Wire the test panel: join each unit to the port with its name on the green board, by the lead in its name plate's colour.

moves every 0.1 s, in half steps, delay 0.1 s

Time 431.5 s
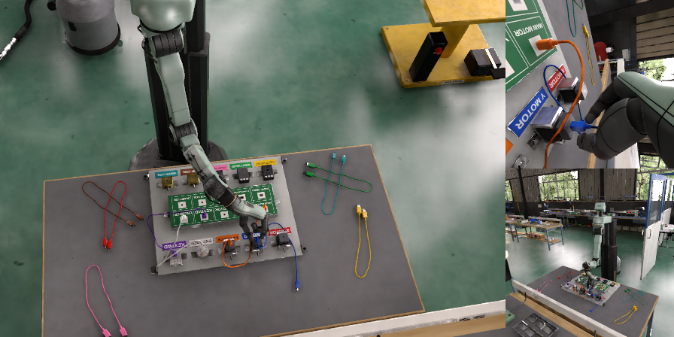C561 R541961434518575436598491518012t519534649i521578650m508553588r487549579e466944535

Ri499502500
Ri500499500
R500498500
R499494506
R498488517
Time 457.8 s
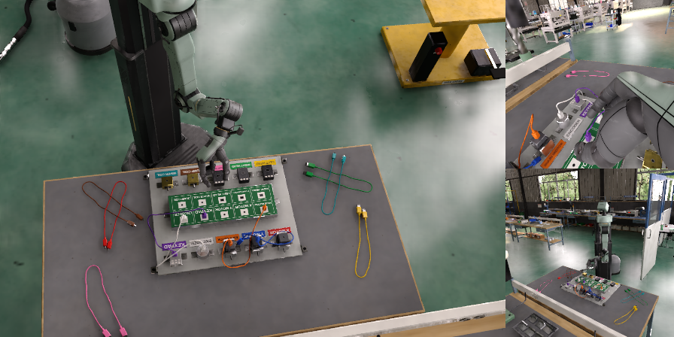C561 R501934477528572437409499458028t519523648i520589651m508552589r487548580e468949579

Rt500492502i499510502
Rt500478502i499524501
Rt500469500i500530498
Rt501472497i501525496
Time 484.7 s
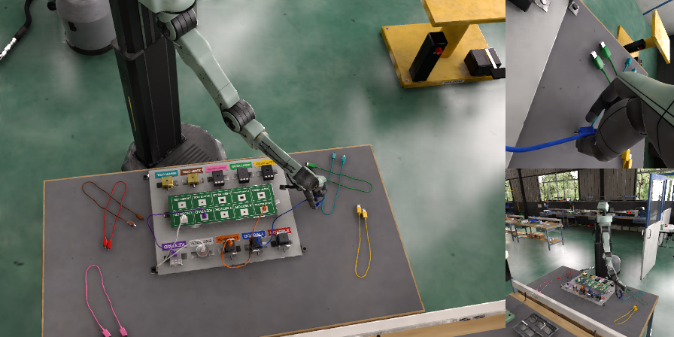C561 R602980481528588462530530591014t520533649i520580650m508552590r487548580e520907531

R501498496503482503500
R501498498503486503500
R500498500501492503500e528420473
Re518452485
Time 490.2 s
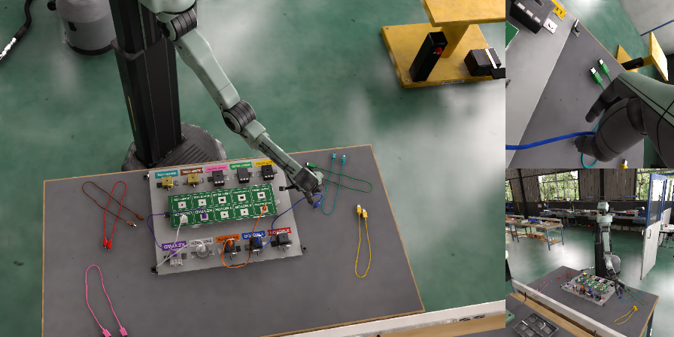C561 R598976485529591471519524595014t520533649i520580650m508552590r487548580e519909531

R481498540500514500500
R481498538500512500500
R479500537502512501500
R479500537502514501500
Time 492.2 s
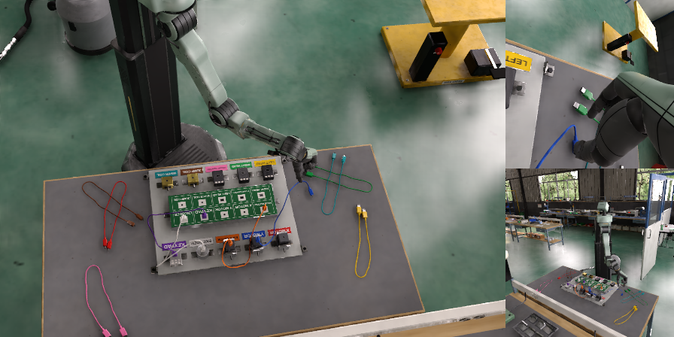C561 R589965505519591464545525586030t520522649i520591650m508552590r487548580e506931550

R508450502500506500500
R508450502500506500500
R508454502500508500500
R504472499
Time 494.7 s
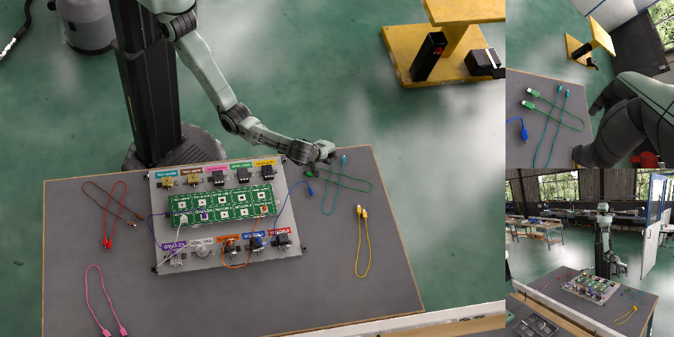C561 R600928493529594482553499585038t519516649i520596650m508552590r487548580e517910530

R502550501e497546501
R500548500e497546501
R500542500e499544502
R500534500e501540498
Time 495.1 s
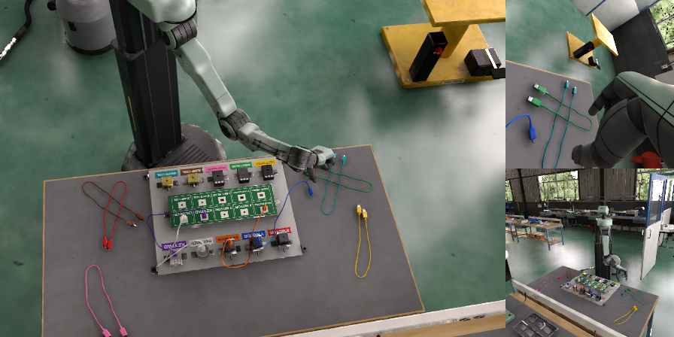C561 R600940493529594482553499585038t519516649i520596650m508552590r487548580e517921530

R500518500e503528499
hold
hold
hold
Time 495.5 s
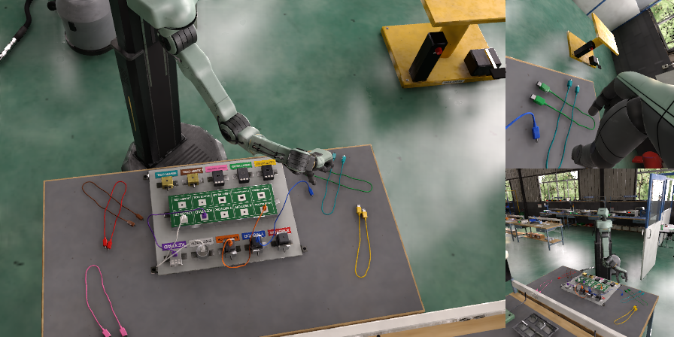C561 R600943493529594482553499585038t519516649i520596650m508552590r487548580e517927530

hold
hold
E511500
E536500
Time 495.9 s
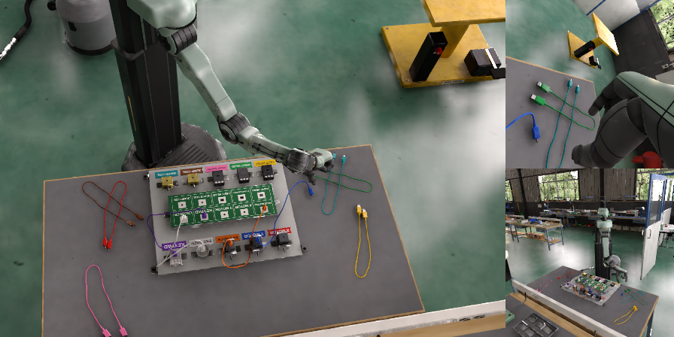C561 R600943493529594482553499585038t519516649i520596650m508552590r487548580e517926530

E567500
E588500
E590500
E569500
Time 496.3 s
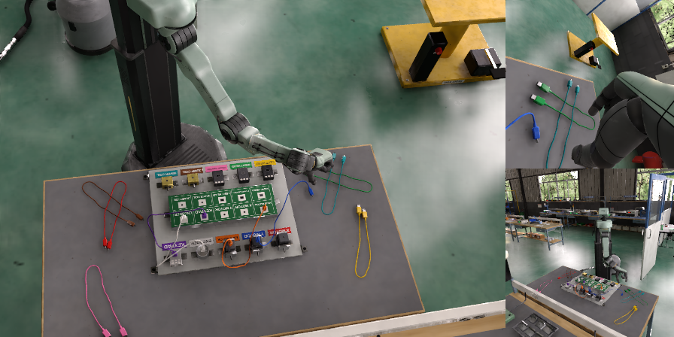C561 R600943493529594482553499585038t519516649i520596650m508552590r487548580e517927530

hold
hold
hold
hold
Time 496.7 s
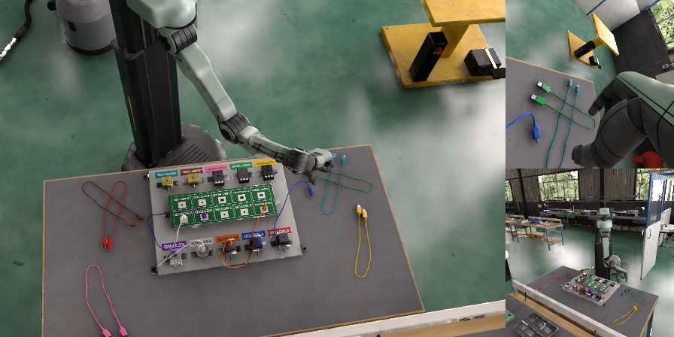C561 R600943493529594482553499585038t519516649i520596650m508552590r487548580e517927530

hold
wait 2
R501490501501506501500t500505500i500496500
R501482504504512507500t500509500i500493500
R501476507508522514500t500511500i500490500
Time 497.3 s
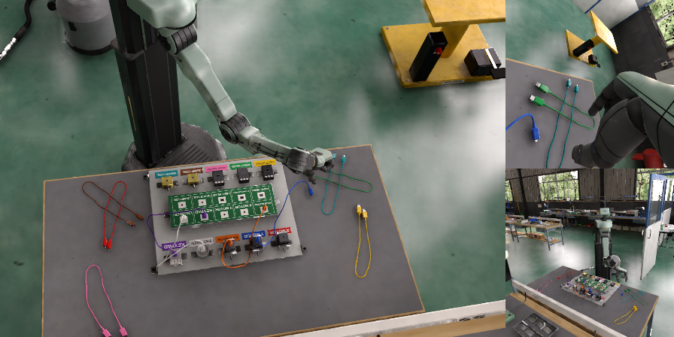C561 R600942494528594482556499583035t519519649i520593650m508552590r487548580e517926530

R501476507513534518500t500511500i500490500
R503480508513544521500t500510500i501489500
R501486510513548524500t500502499i500496499m500500499r500500499
R500494514514548523500t500498500i500499500m499500500r500501500
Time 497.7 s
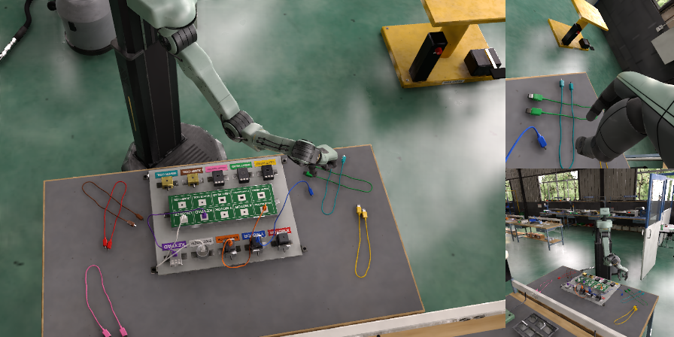C561 R599938496508599486577503564015t520532649i520581650m508552590r487548580e520924530

R500500514513550521500t500500501i500498500m499500500r500501500
R499508513513552521500t500503500m500500501r500500501
R499512513511552520500t500502500i500498500r500499500
R499516510510552518500t500508498i501492498m500500498r500500498
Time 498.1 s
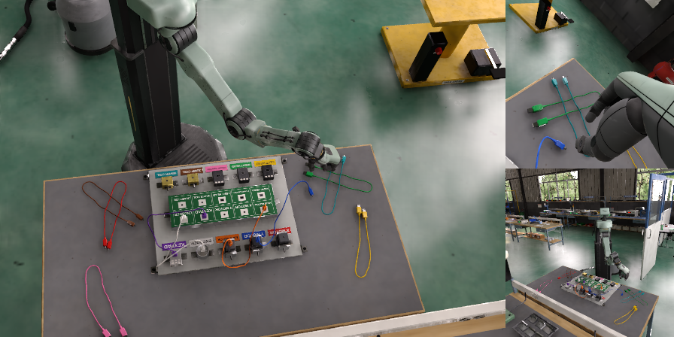C561 R598938499488599497594512530014t520532649i520579650m508552590r487549580e523924533

R500518508508552517500t500501500i500499500m500501500r500500499
R499520507507552516500t500503499i500497499m500500499
R497520506506554514500t501507499i501494499m500500497r500500498
R496522504504554513500t500499501i500502501m500500501r500500501
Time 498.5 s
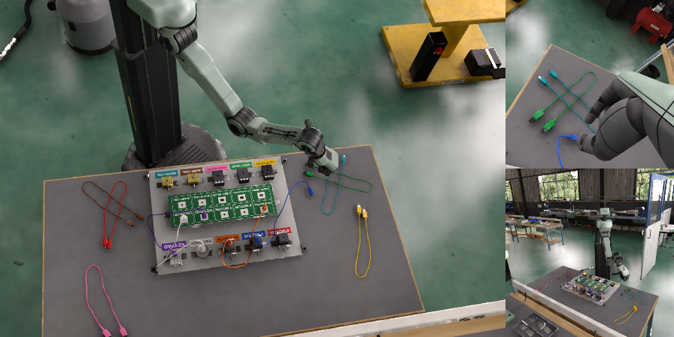C561 R598942501477597511597524492008t520536648i521575649m508553589r487549579e524926537

R497522503504554510500
R497522503501556510500t499495501
R496522504500556508500
R497522506499554507500
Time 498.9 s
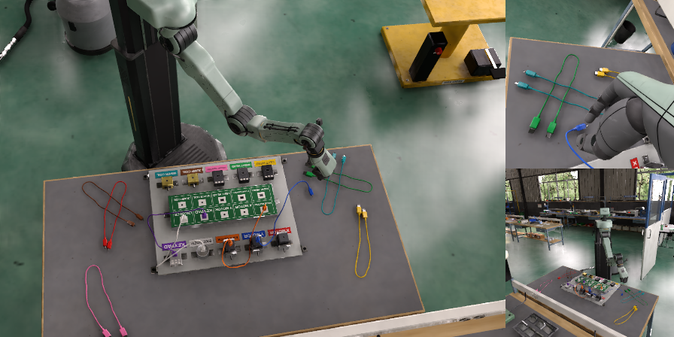C561 R597947502476594523585532458011t519535649i521577650m508553590r487549580e524929541

R496522504499554507500
R496524504497556506500
R496522504494556503500
R496522504493554501500
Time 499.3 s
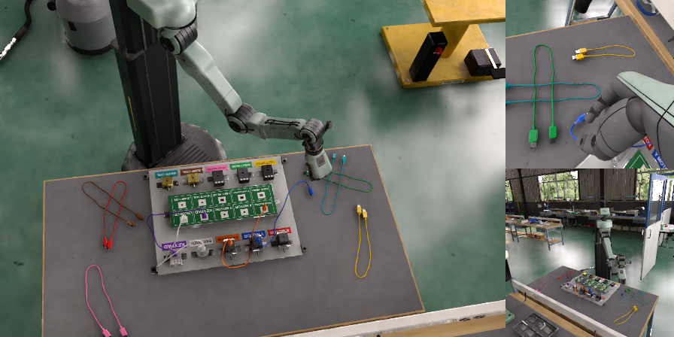C561 R596952504485594531553534423012t519534649i521578650m508553590r487549580e524933546

R494522506492554503500
R496522504490556501500
R494524506487554499500
R494522506486554497500
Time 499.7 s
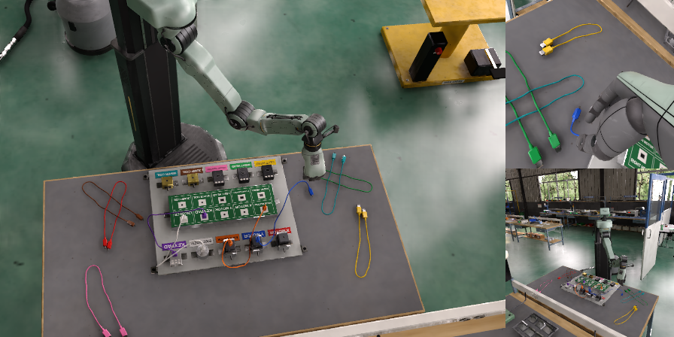C561 R596958505498596529515529405012t519534649i521578650m508553590r487549580e523937552

R496522507484554496500
R496524507483552494500
R496524510482552493500
R496524510479550490500
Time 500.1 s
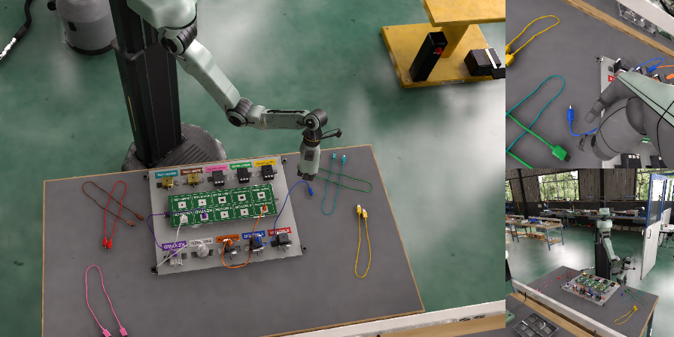C561 R595963505512598514476517404012t519534649i521578650m508553590r487549580e522941559

R497522508476550490500
R499524510475550489500
R499524510475548486500
R499526510473546484500
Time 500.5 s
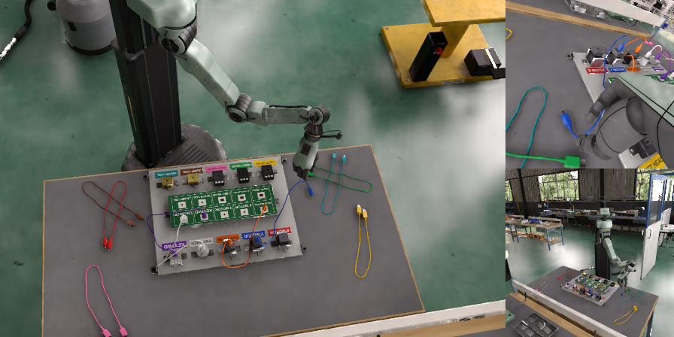C561 R595968506522597490442504418012t519534649i521578650m508553590r487549580e522944566

R499526510470544484500
R499526510468542482500
R499526510468540479500
R500526508468538479500
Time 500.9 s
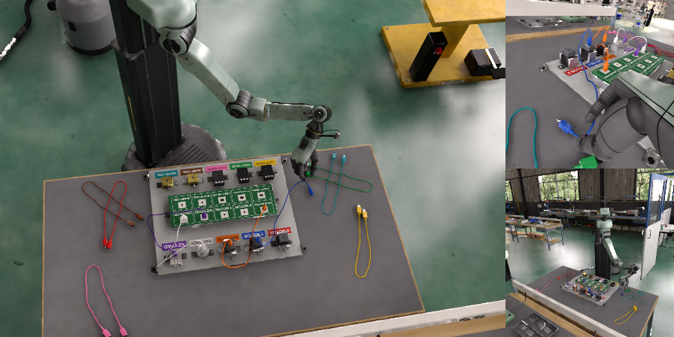C561 R595973507526588459419497442012t519534649i521578650m508553590r487549580e521945572

R501524507470534479500
R501518507477524483500
R500512503484516490500
R499506501493508496500
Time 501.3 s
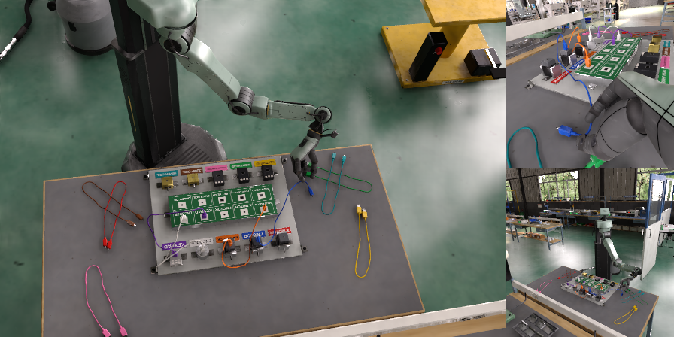C561 R595977508526573437408500462012t519534649i521578650m508553590r487549580e523945576

hold
R500500500
hold
hold
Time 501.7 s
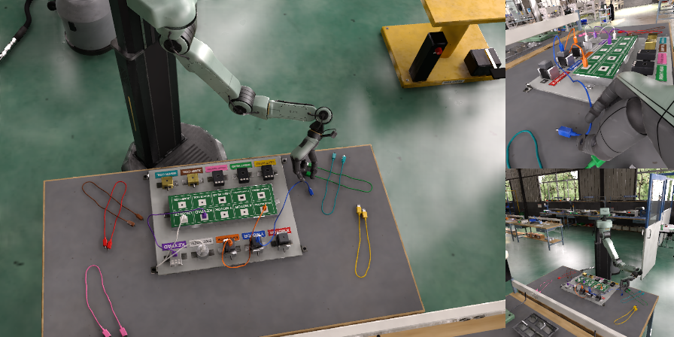C561 R595978508525572435407500464012t519534649i521578650m508553590r487549580e524944576

R503502494500502500500
R506504486500504500500
R510510476501506501500
R514514469501508501500
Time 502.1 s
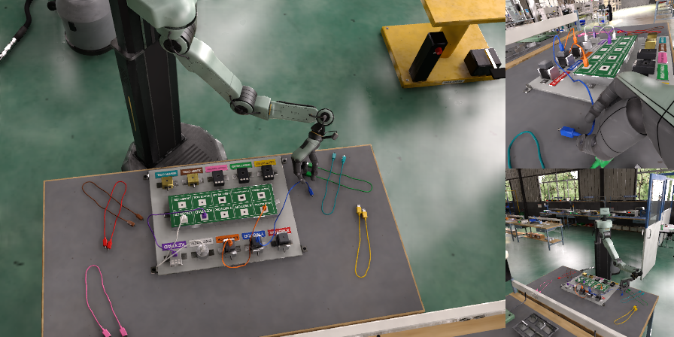C561 R596979506524572435406500466012t519534649i521578650m508553590r487549580e525943575

R514516466500508500500
R513516468500508500500
R510514476501506499500
R507510484501504499500
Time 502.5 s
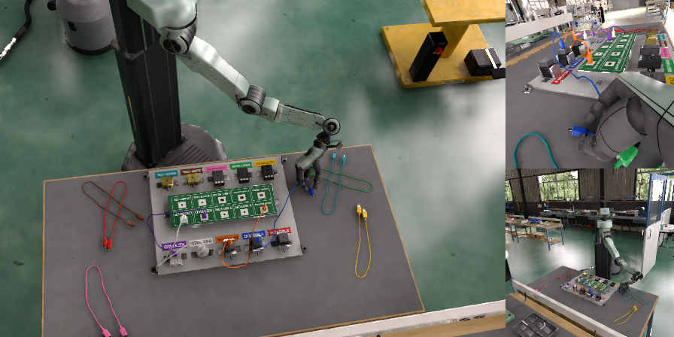C561 R598982498519572433404500472012t519534649i521578650m508553590r487549580e533934570

R503508492
R501504496
R500504500
hold
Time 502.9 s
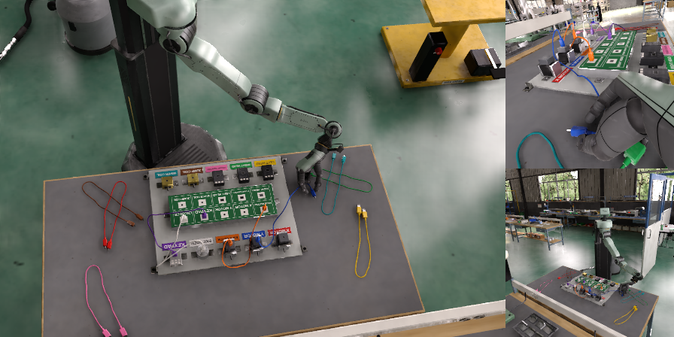C561 R599984497519572433404500473012t520534649i521578650m508553590r487549580e536931568

hold
Rt499504500i500496500
Rt499505500i500494500
Ri500494500
Rt499500500i501494500
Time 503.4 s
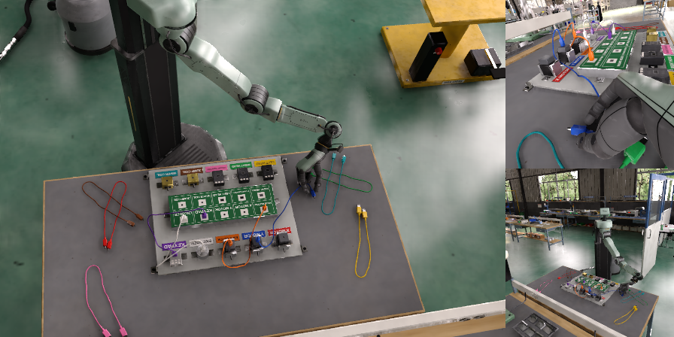C561 R599984497519572433404501473007t520537649i521573651m508553590r487549580e536931568

Ri501494500
Rt499501500i500497500
Rt499508498i501493497m500500499r500500499
Rt500515496i502487495m500499496r500500496
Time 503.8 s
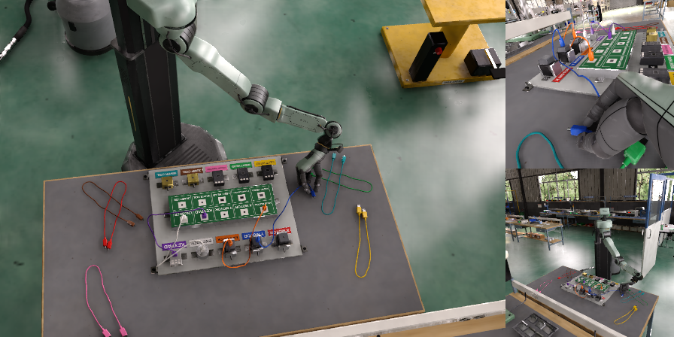C561 R599984497519572433404500473005t521537649i521569651m508553590r487549580e536931568

Rt501519495i503484494
Rm500500496r500500496
Rt500517495m500500496r500500497
Rm500500496r500500497
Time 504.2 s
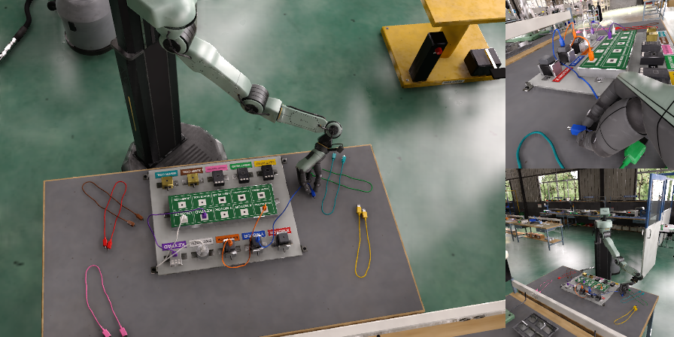C561 R599984497519572433404501473001t521539649i522567650m508552585r487549575e536931568

Rm500500496r500500497
Rm500500496r500501497
hold
Rm500500496r500501497
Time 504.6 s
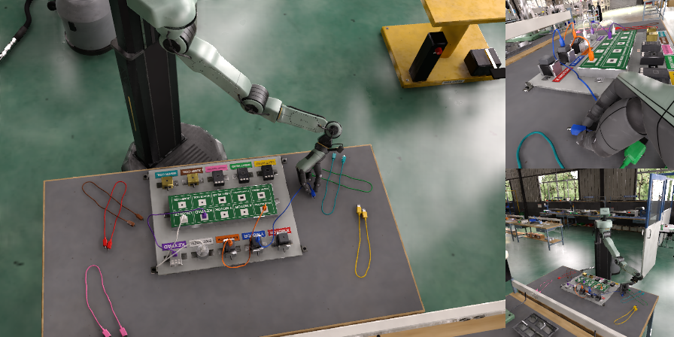C561 R599984497519572433404501473002t521539649i522567650m508553580r487549571e536931568

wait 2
Rm500501498r500501498
Rr500502499
Rt500514496i501489496m500501501r500501501
Rt500506498i500499499m500500502r500498506
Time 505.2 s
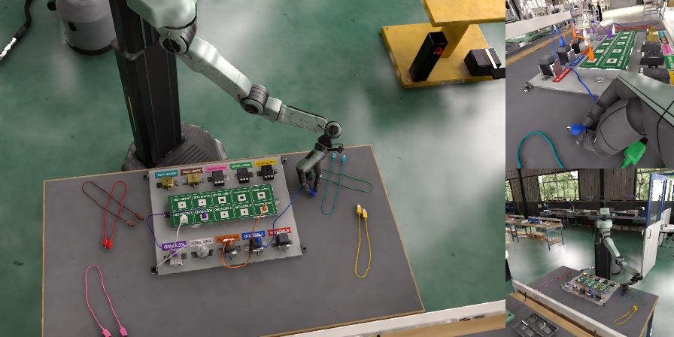C561 R599984497519572433404501473002t521539649i522567650m508554576r487551568e536931568

Rt499499499i499507500m500497509r500500508
Rt499497500i499509501m500499507r500498509
Rt498497500i498509500m500500506r500499506
Ri499504500m500500503r500498504
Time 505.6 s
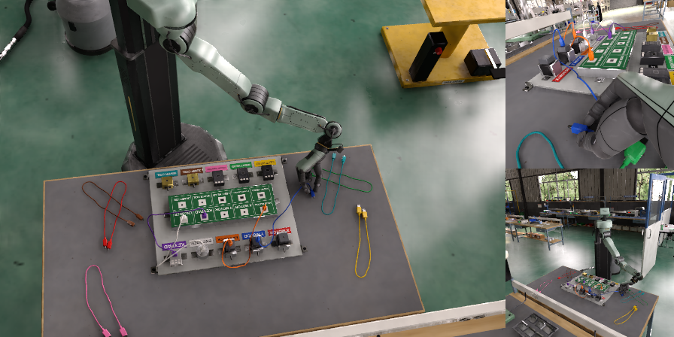C561 R599984497519572433404500473005t521538648i521573650m508552584r487550576e536931568

Rt498497500m500500503
Rt497497500m500500503
Rm500500503
Ri500501500
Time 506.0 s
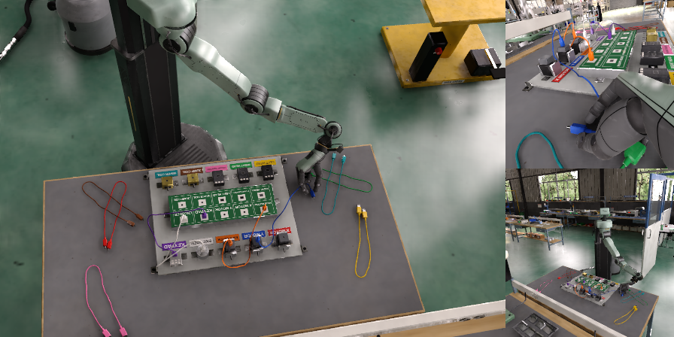C561 R599984497519572433404500473008t521537648i521577650m508552587r487548580e536931568

R500502500t499504499i501495499m500501500r500500499
Rt500510498i502490498m500500497r500500497
Rt500514496i502486496m500500496r500500496
R501502493m500500496r500500496
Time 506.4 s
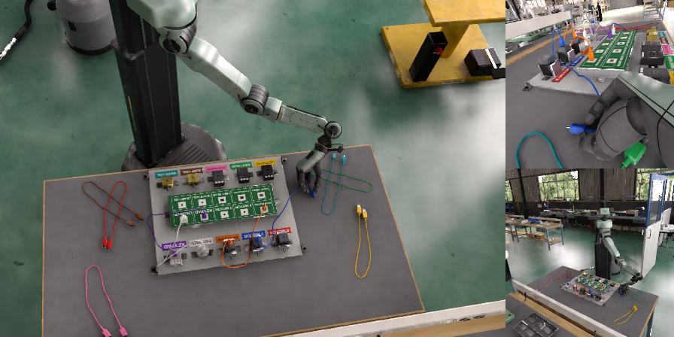C561 R599984497519572433404500473004t521539648i522572649m508553588r487548579e536931568

R503502483t499503500i500499500m500500496r500500496
R503502486t499496502i499505502m500500496r500500497
R501500493m500500496r500501497
Rt499492502i499506502m500500502r500501502
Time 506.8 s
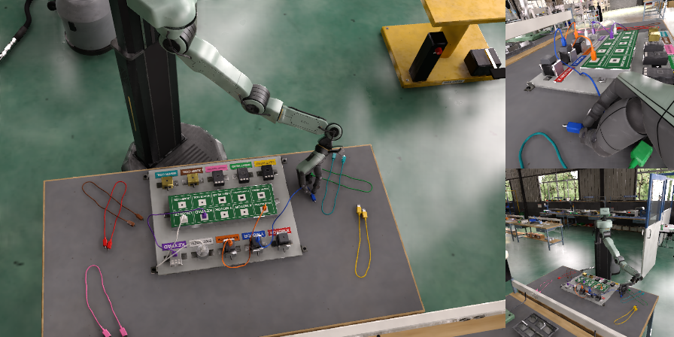C561 R600984495519572433404500473000t521546647i522569648m508552583r487548573e537929567

Rt498490502i499507501m500500504r500500507
Rt498490502i499506501m500500505
Rt497491501i499505500m500500503
R500504500m500500503
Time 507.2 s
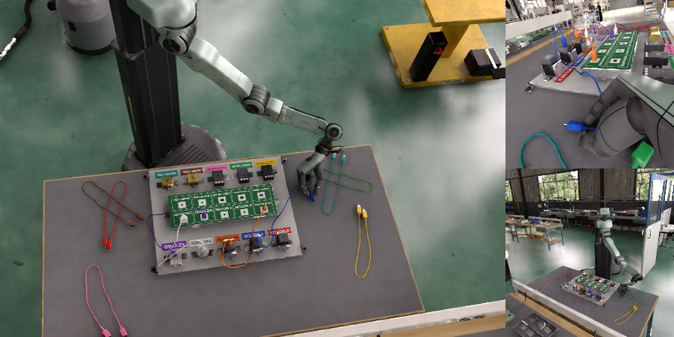C561 R600984494519572433404500473007t521538649i521576650m508552585r487548579e537929567

Rm500500503
Rt496495501
Rt497497500
Rt499506499i501495499m500500499r500500499
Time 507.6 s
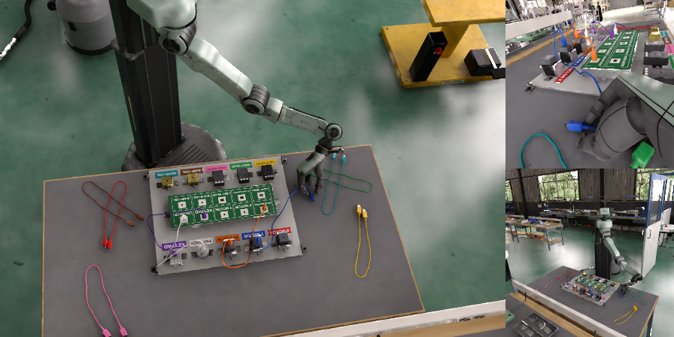C561 R600984494519572433404500473011t521535649i521578650m508552589r487548580e537929567

R500504500500500503500t500512497i502488497m500500496r500500496
Rt500515496i502486496
Rt499512496i501490497m500500496r500500496
Rt497491503i498509503m499500503r500500503
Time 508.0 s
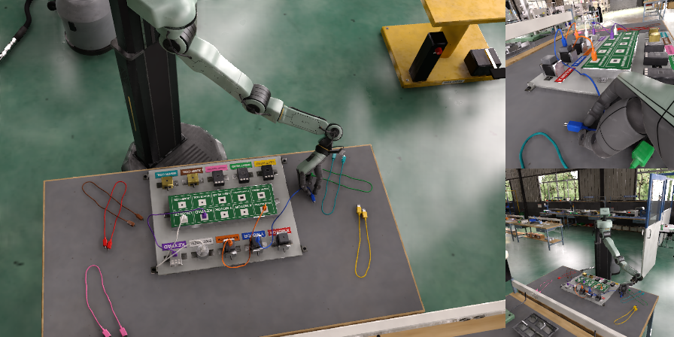C561 R600984494518572433404500473000t522542647i522570648m508552586r487549577e537928567

Rt497487504i498512504m499500503
Rt497485503i498512503m500500503r500500504
Rt497488502i499504501m500500502
Rt497491501m500500502
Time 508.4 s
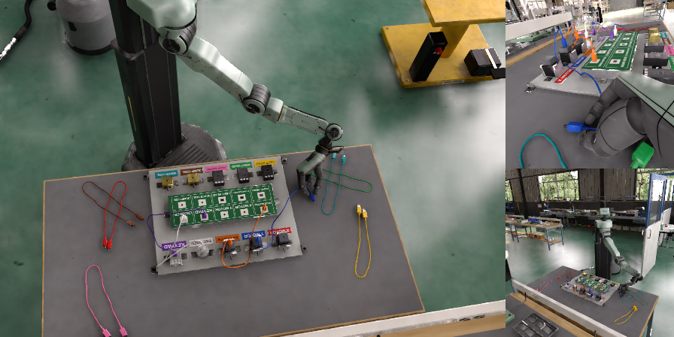C561 R599984494518572433404499473007t521538649i521577650m508553588r487548579e537928567

hold
R500500500t497492501i500502500m500500501
R500486503t496493501
R500472503t496495500
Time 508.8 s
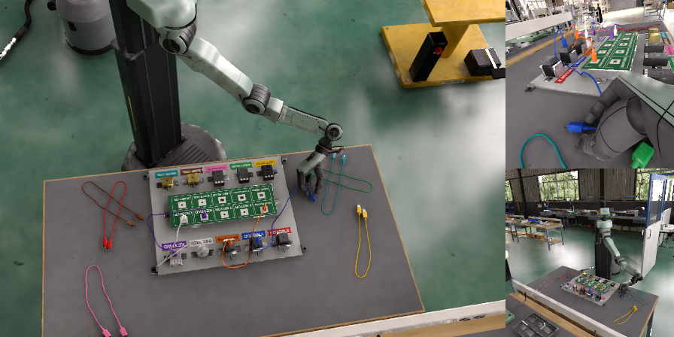C561 R599984494518572433404499473014t520532649i520578651m508552590r487548580e537929567

R501464499t500503499i500500499m500500499
R503466492t502506499
R504478476
R504490470500498500500
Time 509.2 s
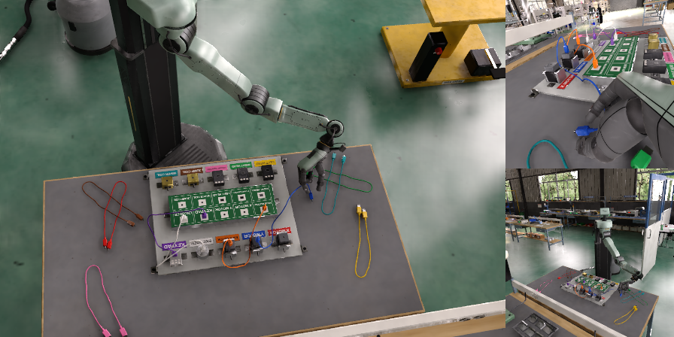C561 R600977494518572433404499473015t518531649i521578650m508553590r487548580e536930567

R503498480
R501500496i499500501
hold
hold
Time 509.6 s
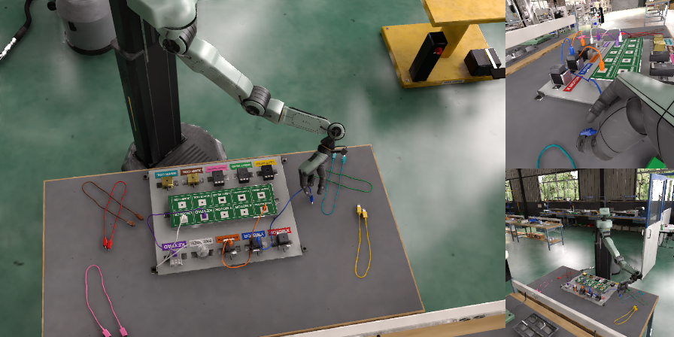C561 R600976490519572434404499472013t519533649i521578650m508553590r487548580e537928565

hold
hold
hold
hold
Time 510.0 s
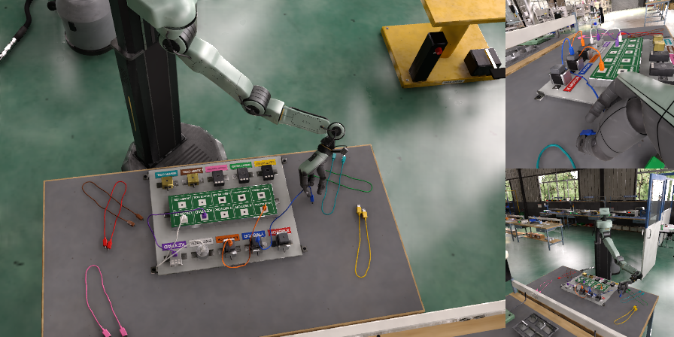C561 R601976490519572433404499472012t519534649i520578651m508552589r487548580e537928565

R494510500500494500500t500499500i500501499
R489520497499488499500t500497500i499503499
R487524496499486499500
R489520497499486499500
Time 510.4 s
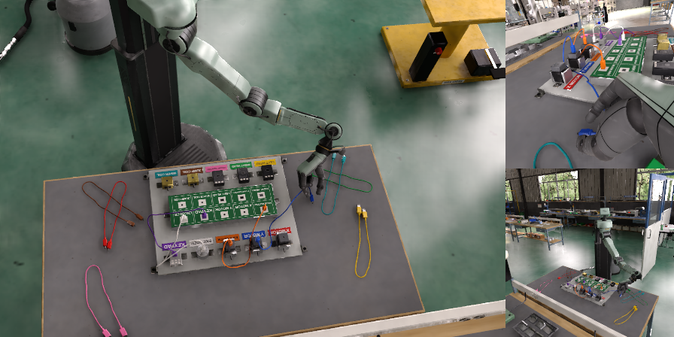C561 R599978490522572434405500468014t519533649i520579650m508552589r487548580e533933566

R493512499i500501500
R497504500500498500500
hold
R500502500
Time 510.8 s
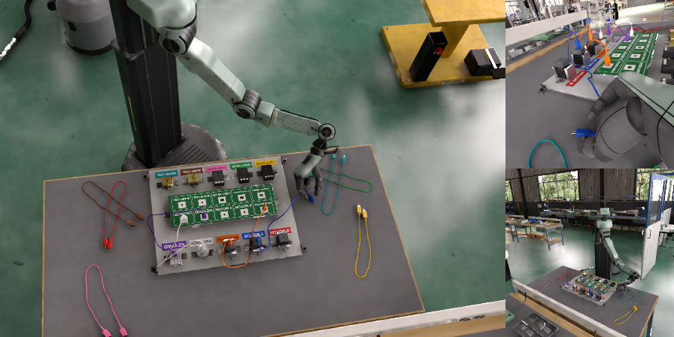C561 R598981489527572435407500462017t519531649i520581650m508553589r487548580e529938567

R500502500500498500500t501502500
R500504497500496500500t501501500i500499500
R501508496500494500500t500505499i500497499m500500499r500500499
R503510494500492500500t500501500i500500501m500500501r500500501
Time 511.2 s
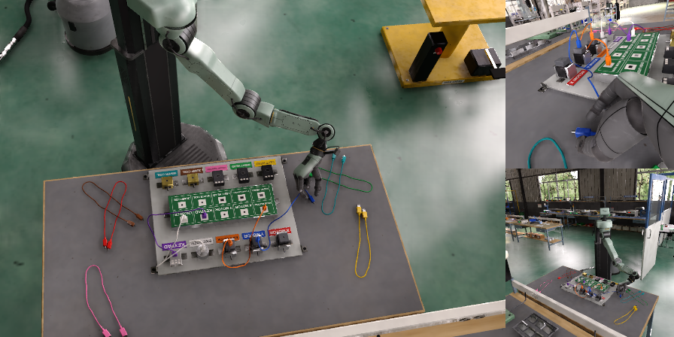C561 R598981489527572436408500461015t520532649i520581650m508553589r487548580e528938567

R501510493500492500500t500502500i500498500m500500501r500500501
R501510493500492500500t500504499i500497499m500500499r500500499
R501510496500494500500t500500501i500499500m500500499r500500499
Rt500502500i500498500
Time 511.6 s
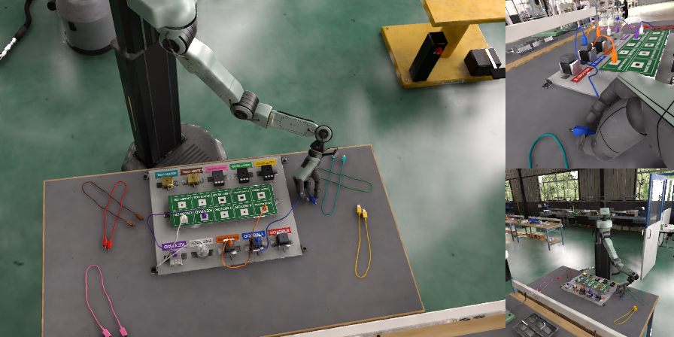C561 R599984488531572438411500455011t520535648i521578649m508552590r487548580e526940567

R499504499t500506499i501493499m500500497r500500498
Rt499498500i500499500m500500501r500500501
hold
Rt498496501
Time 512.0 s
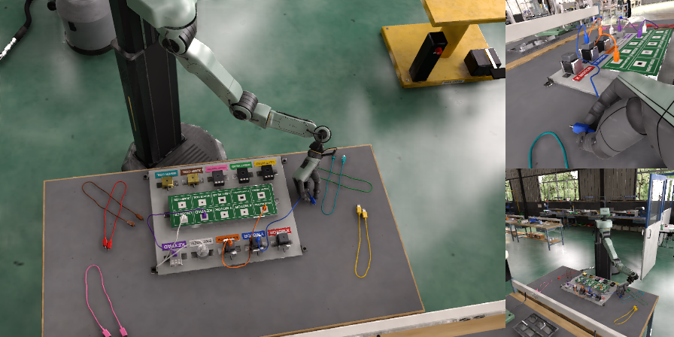C561 R599984488532572438411500454006t521538648i521574649m508552587r487548578e525941567

Rt498501501i500498501
Rt498502501
Rt499504500i501495500
Rt499505500i501493500
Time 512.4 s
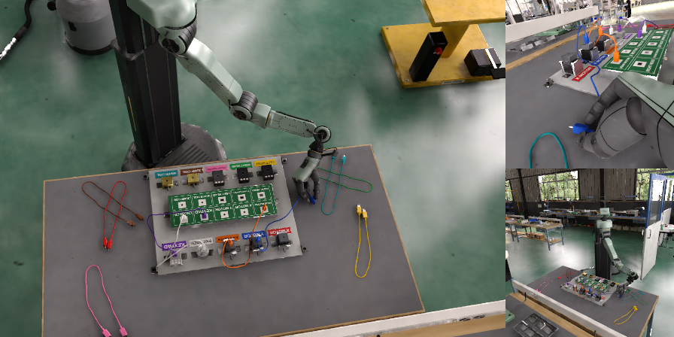C561 R599984488532572438411500454006t521538649i521575651m508552590r487548580e525941567

Rt499505500
Rt498504499i500496499
R500504500501500501500t499512497i501489497m500500497r500500497
Rt500518494i503483494m500499496r500500496
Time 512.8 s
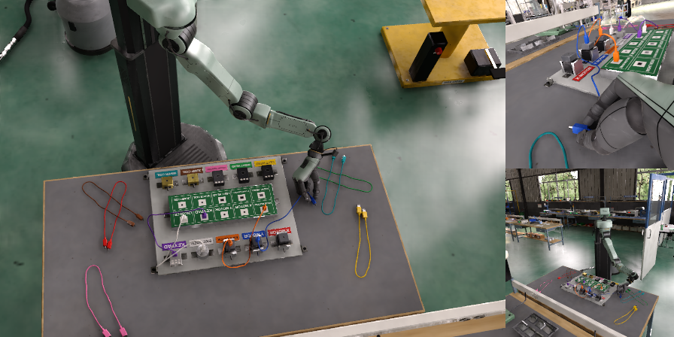C561 R599984488532572438411500454003t521540650i521571651m508552590r487548580e525941567

R499504499t500519494i503482494
Rm500500496r500500496
Rm500500496
Rm500500496r500500497
